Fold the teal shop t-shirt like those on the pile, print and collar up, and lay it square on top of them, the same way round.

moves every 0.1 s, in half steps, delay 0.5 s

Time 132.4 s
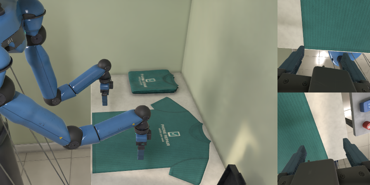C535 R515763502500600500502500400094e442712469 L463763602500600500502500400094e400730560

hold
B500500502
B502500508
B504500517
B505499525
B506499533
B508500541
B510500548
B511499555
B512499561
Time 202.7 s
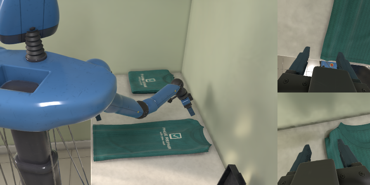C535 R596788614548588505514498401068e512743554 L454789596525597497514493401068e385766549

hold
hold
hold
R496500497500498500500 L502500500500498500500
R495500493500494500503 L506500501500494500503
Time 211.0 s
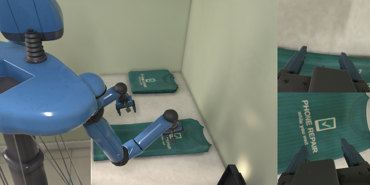C535 R564789556520591536596474513084e490767496 L496789605517594528597479513083e417761560

R481500553502490500500 L465500532500490500500 B500501475
R481498553500490500500 L463500531500490500500 B500501475
R479498555500490500500 L463500531500490500500 B499501475
R479498553500490500500 L463500531500490500500 B499501476
R479498551500492500500 L463498529500490500500 B499501476
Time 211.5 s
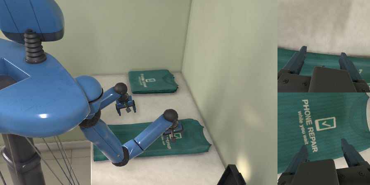C535 R563789556520591536596474513084e490765494 L496789605516594528597479513083e418763560

R479500551500492500500 L463498529500490500500 B499500476
R481500551500490500500 L466500528500492500500 B499500476
R482498549502490500500 L468500528502492500500 B500501476
R482500549502490500500 L466500528502490502500 B500501477
R481500551500492498500 L465500530500490500500 B499501477
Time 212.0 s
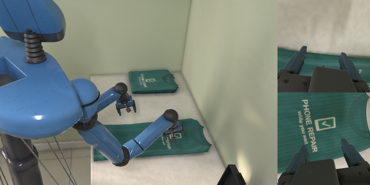C535 R563789556520591535596474513084e491763492 L496789605517594528597479513083e418765561

R482498549500492500500 L468500528500492500500 B499501477
R480498547500490500500 L468498526500492500500 B499501478
R483498545500490500500 L468498526500492500500 B499500479
R485500546500492500500 L468500526500492500500 B499500479
R485500544500492500500 L470500527500490500500 B500501479
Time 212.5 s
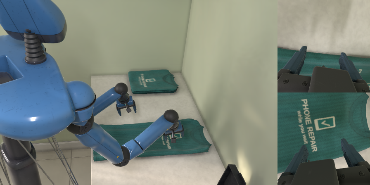C535 R564789556520591536596474512084e490760490 L497789605517594528597479513083e419767561

R483498543500492500500 L470500525500492500500 B500501479
R483498543500492500500 L470500525500492500500 B499500480
R483500542502494500500 L472500525500492500500 B499500481
R486498538502494500500 L473498523502492502500 B500501482
R486498538500492500500 L473498521502494502500 B500501482
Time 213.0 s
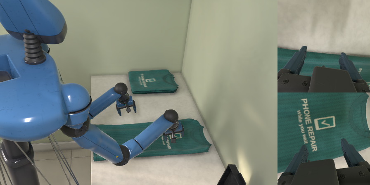C535 R564789555520591535596474512084e490758489 L497789604517594528597479512083e420768561

R486500538500492500500 L475502521500494500500 B499500483
R487500536500494500500 L477502522500492500500 B499500483
R487498534500494498500 L478498520500492500500 B500501484
R487498532500494500500 L478498518500494500500 B500501485
R490500531500494500500 L478500518500496500500 B499500486
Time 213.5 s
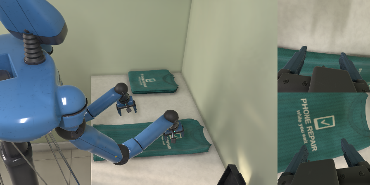C535 R564789555520591536596475512084e490756488 L497788604517594529597479512083e421769561

R490500531500494500500 L480500516500496500500 B499500486
R489498526500496500500 L481498514500494500500 B500501487
R491498525500496500500 L483498515500494500500 B500501488
R491500525500496500500 L485500515500496500500 B500500489
R493500523502496500500 L485500513500496500500 B500500489
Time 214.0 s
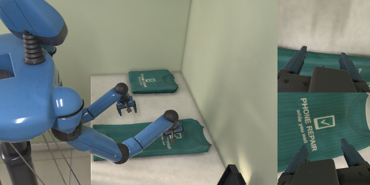C535 R564789555520591535596474512084e490753488 L497789604517594528597479512083e422770561

R494498521502496500500 L485500511500496500500 B500500490
R492498519500496500500 L488500510502496500500 B499500491
R492498517 L488498510 B499500492
R493500513500498500500 L488498510500498500500 B500500493
R495500513500496500500 L490500508 B500500494
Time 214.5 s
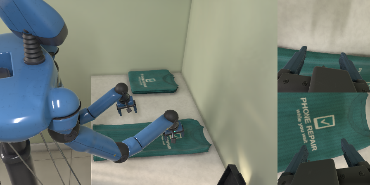C535 R564789554520591535596474512084e489751487 L498789604517595528597479512083e422770561

R498500512 L494500507500498500500 B500500495
R498500510 L495500505 B500501496
R496498507 L495500503500498500500 B500501497
R497498505500498500500 L495500503 B500500497
R497498504
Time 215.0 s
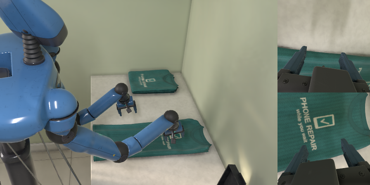C535 R564789554520591536596474511084e489750487 L498789604517594528597479511083e422771560

L498498500
R500500500
hold
L500500502
hold
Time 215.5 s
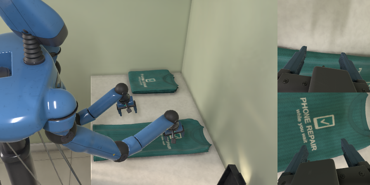C535 R564789554520591536596475512084e489749487 L498789604517594528597479511083e423771560

hold
hold
R494500499500500502500 L507500497
R484500497499500504500 L515500495502500502500
R473500494499500506500 L526500493503498507500
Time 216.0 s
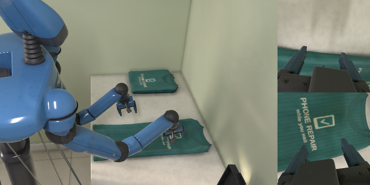C535 R564789554520591536596475512084e489749487 L498789604517594528597479511083e423771560

R463502492498498510500 L537500489502498509500
R455504493500498512500 L546502487502498509500
R451506492500498512500 L552506484502498509500
R447510489497498514500 L554508485502498511500
R449512492497500514500 L552510486502498511500
R453512492498500512500 L546512487502498509500
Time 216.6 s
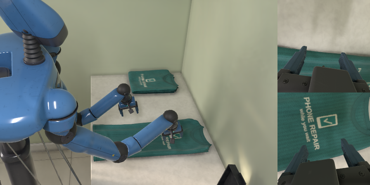C535 R560789553517592535597478512084e487751486 L502789603514595529598482512083e429769561

R458514494498498510500 L542514486503500507500
R464516495498498510500 L537514487503500507500
R470516496500500508500 L531516490501500506500
R475518495501500506500 L526518491499500504500
R478520496499500506500 L520518492499500504500
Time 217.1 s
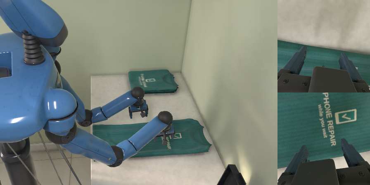C535 R546792551505594533599490513084e482756483 L516791599504595532599492514083e443763562

R484520499 L516520491499500504500
R486524499499500504500 L514524493
R490524498 L509524494500500502500
R494520499 L507520495
R496514499 L504512499
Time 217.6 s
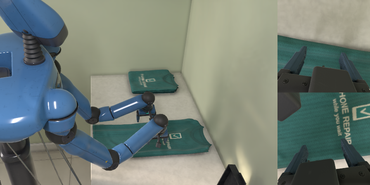C535 R538796550498594533599497514084e478758481 L525796596498594533599497514083e450760561

R498508500 L500508500
L500504500
hold
R500500500
hold
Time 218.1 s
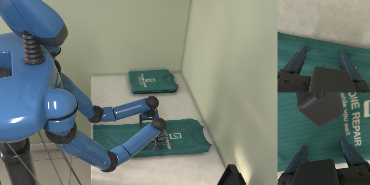C535 R535802549496595532599500514084e476760480 L528802595495594533599500514083e453758561

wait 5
R500502500 L500502500
R500510500 L500508500
R500514500 L500510500
R500514500 L498506500
R500512500 L500504500
R498512500
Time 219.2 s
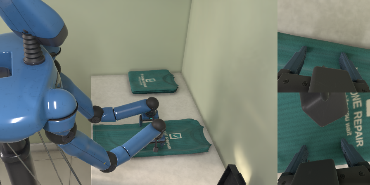C535 R535803549496595532599500514084e476760480 L528803595496594532599500514083e453758561

R498510500 L500502500
R500510500 L500504500
hold
L500506500
L500508500
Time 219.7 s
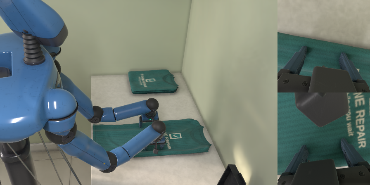C535 R535807549496595532599500514084e476760480 L528805595495594532599500514083e453758561

R500508500 L502508500
L502506500
L500506500
hold
hold
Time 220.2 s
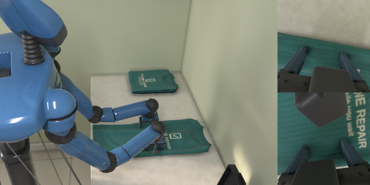C535 R535807549496595532599500514084e476760480 L528806595496594532599500514083e453758561

hold
L502508500
R500508500500500502496 L502508500500500500496
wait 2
R500510500 L500506500
R498510500500500500497
hold
R500510500498500502497 L500508500498500502495
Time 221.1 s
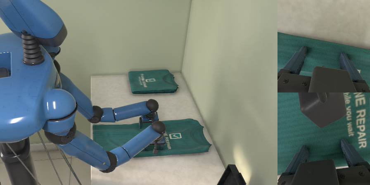C535 R535807549496594532599500514084e476760480 L528807595496594533599500514083e453758561

R500508500
R500508500500500500497 L500508502500500500500
R500510500
hold
hold
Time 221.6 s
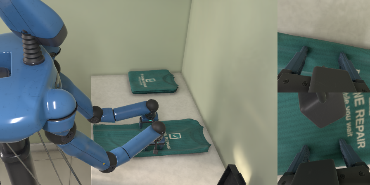C535 R535807549496594533599500514075e476760480 L528807594496594533599500514075e453758561

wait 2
R500508500500500502503
hold
R500510500
hold
R498510500498500500500
R498510500498500500497
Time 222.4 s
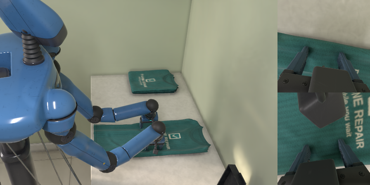C535 R535807549496594533599500514072e476760480 L528807594496595532599500514075e453758561

hold
hold
R500510500500500502509
hold
hold
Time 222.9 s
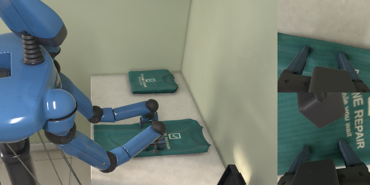C535 R535807549496594532599500514075e476760480 L528807594496595532599500514075e453758561

L500510502
hold
L500508502
hold
hold
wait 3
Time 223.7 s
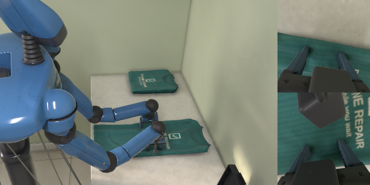C535 R535807549496594532599500514072e476760480 L528807594496595532599500514075e453758561

hold
hold
R500512500
hold
R500510500
hold
L500510502
hold
L500508502
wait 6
L500510502
hold
L500508502
hold
hold
hold
hold
hold
R500512500500500500495 L500510502500500500495
hold
R498510500 L500508502500500502494
hold
R500510500
L500510500500500500500
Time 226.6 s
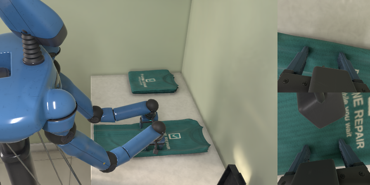C535 R535807549496594532599500514074e476760480 L528807594496595532599500514075e453758561

R500510500498500502495 L500510500500500500495
L500508502
R500510500500500500497
hold
hold
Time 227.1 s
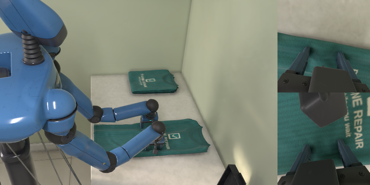C535 R535807549496594533599500514069e476760480 L528807594496595532599500514069e453758561

R500512500 L500510502
hold
R500510500
R500510500500500502503
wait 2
L500508502
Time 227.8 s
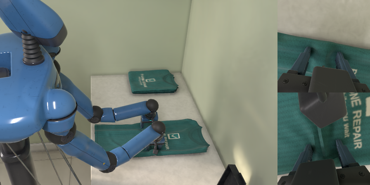C535 R535807549496594533599500514062e476760480 L528807594496595532599500514064e453758561

R500510500498500500497
hold
L500510502
R500510500500500502509
hold
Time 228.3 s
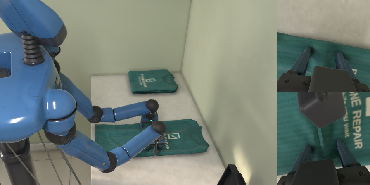C535 R535807549496594533599500514064e476760480 L528807594496595532599500514064e453758561

hold
hold
L500508502
hold
hold
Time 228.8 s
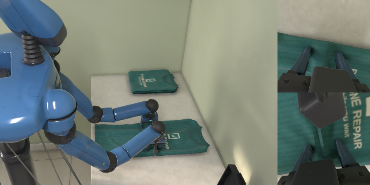C535 R535807549495594532599500514062e476760480 L528807594496595532599500514064e453758561

L500510502
hold
hold
hold
L500508502
hold
hold
L500510502
hold
hold
hold
L500508502
hold
hold
hold
L500510502
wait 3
L500508502
hold
hold
L500510502
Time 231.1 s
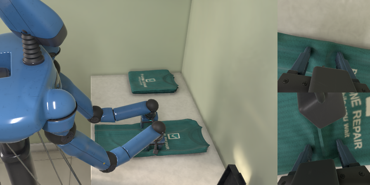C535 R535807549496594532599500514063e476760480 L528807594496595532599500514064e453758561

hold
hold
L500508502
hold
hold
R500510500500500500495 L500510502500500500494
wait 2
L500508502
hold
R500508500
R500510500498500502495 L500510502500500502495
R500510500
R500510500500500500497 L500508502500500500497
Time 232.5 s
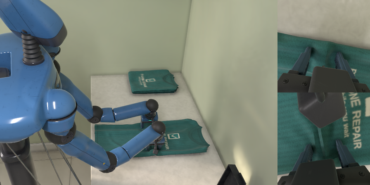C535 R535807549496594533599500514059e476760480 L528807594496595532599499514058e453758561

hold
R500508500500500502497 L500510500500500500497
hold
R500510500500500500497
hold
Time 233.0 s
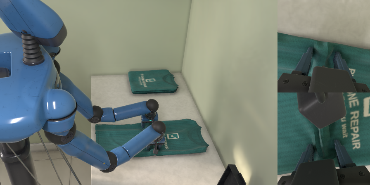C535 R535807549496595532599500514051e476760480 L528807594496595532599500514051e453758561

R500510500498500502497 L500508502500500502494
R500510500
R500510500500500500497
hold
R498510500500500502497 L500510502500500500495
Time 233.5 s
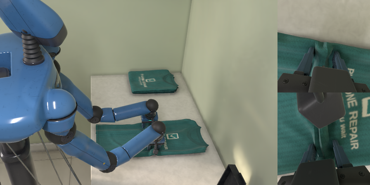C535 R535807549496594533599499514046e476760480 L528807594496595532599499514048e453758561

hold
R500510500
hold
R500510500500500500494 L500510500500500502494
hold
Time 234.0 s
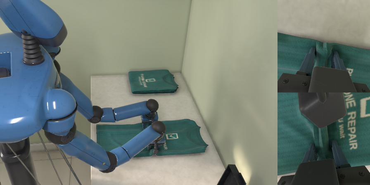C535 R535807549496594533599500514038e476760480 L528807594496595532599500514037e453758561

hold
L500508502
R500510500498500502495 L500510502500500500495
hold
R500510500500500502497 L500510500500500500497
hold
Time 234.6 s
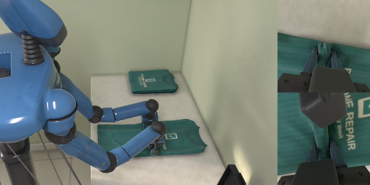C535 R535807549496594533599499514032e476760480 L528807594496595532599500514032e453758561

R500510500500500500496 L500510502500500502497
hold
L500508502500500502497
hold
R498510500498500502494 L500510502500500500496
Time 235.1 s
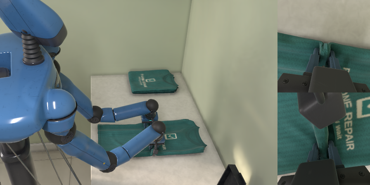C535 R535807549495594533599500514025e476760480 L528807594496594533599499514025e453758561

hold
hold
R500510500
R500510500500500502494 L498510500500500502493
hold
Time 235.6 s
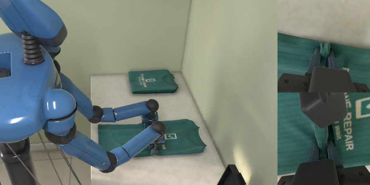C535 R535807549496594533599499514017e476760480 L528807595496594532599500514017e453758561

L500510502
hold
R500510500500500500496 L500510502500500500495
L500510502500500500504
L500510502500500502506
hold
R498510500498500502495 L500510502500500500490
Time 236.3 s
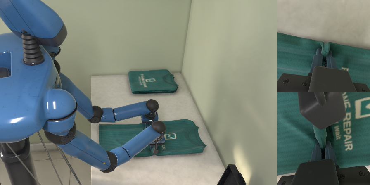C535 R535807549496595532599500514012e476760480 L528807594496594533599500514012e453758561

R498510500498500502495
hold
hold
hold
hold
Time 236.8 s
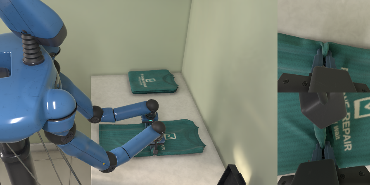C535 R535807549496594533599499514008e476760480 L528807594496594533599500514008e453758561

L500512502
hold
L500510502
L500510502498500502500
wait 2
R500510500
R502508500500498500500 L502506502500500500500
R504502499 L506502501500500498500
R508498500500500498500 L508498502
